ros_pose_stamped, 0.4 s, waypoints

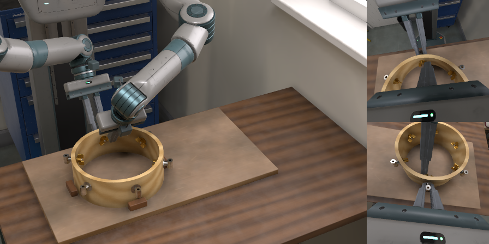R 481 -17 79, 56 4 -83, 6 -100 0, 15. L 536 6 95, -57 -4 -82, -6 100 0, 0. Camera 1919 -359 1152, -75 32 -58, 39 92 1
right_pose: {position: {x: 0.4810, y: -0.0167, z: 0.0788}, orientation: {x: -0.955, y: -0.029, z: -0.294, w: 0.011}}
right_gripper: {position: 0.0149}
left_pose: {position: {x: 0.5361, y: 0.0057, z: 0.0954}, orientation: {x: 0.029, y: -0.954, z: 0.011, w: 0.299}}
left_gripper: {position: 0.0000}

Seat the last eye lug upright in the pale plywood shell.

right_pose: {position: {x: 0.4813, y: -0.0172, z: 0.0794}, orientation: {x: -0.955, y: -0.028, z: -0.295, w: 0.010}}
right_gripper: {position: 0.0000}
left_pose: {position: {x: 0.5354, y: 0.0111, z: 0.0819}, orientation: {x: 0.029, y: -0.953, z: 0.008, w: 0.301}}
left_gripper: {position: 0.0004}
